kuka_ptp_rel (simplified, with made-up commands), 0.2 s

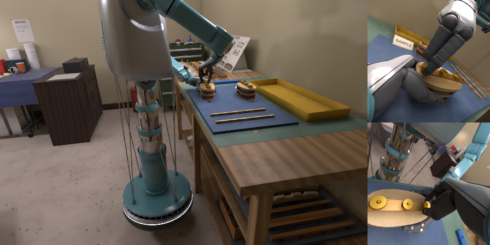R joints 52 22 -75 83 90 -72 -76, 350 -29 947, 0 0 -100, -60 80 0, 7, tips 9 31 123, 17 62 125, 7 45 63. L joints 30 25 -83 75 20 15 96, 340 -62 901, -25 -92 -31, -97 25 6, 70, tips 16 -4 125, 22 -90 126, 5 -87 125. Torso joints 467. Base. Camera -218 -1164 1266, 32 85 -41, 93 -37 -5

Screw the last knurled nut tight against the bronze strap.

R: PTP_REL {A1 -1.03, A2 1.55, A3 0.55, A4 2.50, A5 -1.86, A6 2.85, A7 5.42}
R: GRIP(0.0)
R: SET_thumb({thumb_x 1.5, thumb_y 0.2, thumb_z -0.2})
L: GRIP(55.3)
